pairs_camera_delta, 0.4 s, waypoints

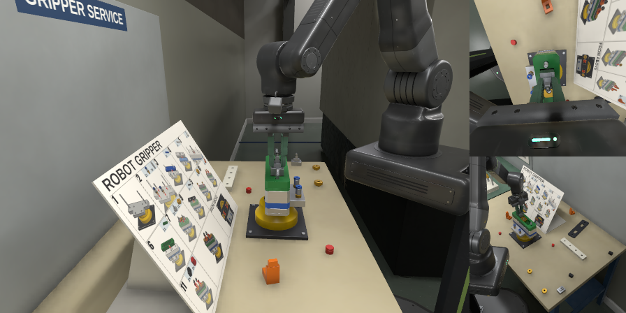R 100 10 689, 3 95 32, -99 -1 12, 15. Base. Camera 1201, -3 -95 -32

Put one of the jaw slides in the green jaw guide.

position x=+1 y=+9 z=+3 grip=-15
